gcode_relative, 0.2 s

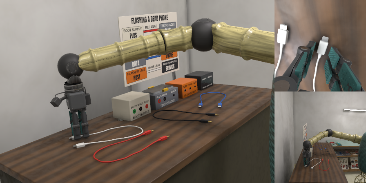R 816 168 22, 0 -1 -100, 93 -36 0, 32. Base. Camera -106 685 400, 74 -63 -24, -67 -74 -8

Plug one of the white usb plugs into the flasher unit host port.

G91 G1 X0.3 Y-0.2 Z0.3 A0.0 B0.1 C0.5 S0.0
